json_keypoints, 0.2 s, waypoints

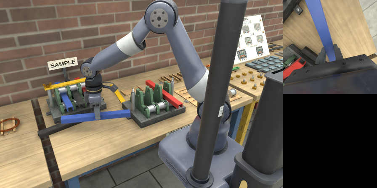R 393 337 88, 0 0 -100, -94 34 0, 28. Base. Camera -374 558 633, 75 -44 -50, -50 -86 0
{"arm": {"points": [393.1, 337.1, 207.7, 415.4, 328.5, 87.7, 370.4, 344.9, 87.7]}, "base": [0.0, 0.0, 0.000]}

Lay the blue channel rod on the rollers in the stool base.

{"arm": {"points": [387.0, 279.9, 252.9, 395.0, 273.5, 132.9, 378.6, 285.5, 132.9]}, "base": [0.1, -0.5, 0.000]}
